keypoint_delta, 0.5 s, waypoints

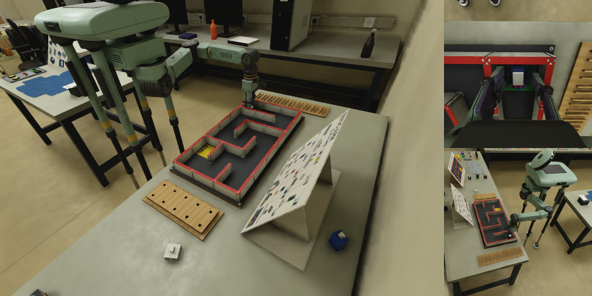R 112 572 1049, 0 100 0, 57 0 82, 52. Base. Camera 1382, -5 64 77, 100 7 0

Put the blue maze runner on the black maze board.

R500388501475500461528499537 B500500500
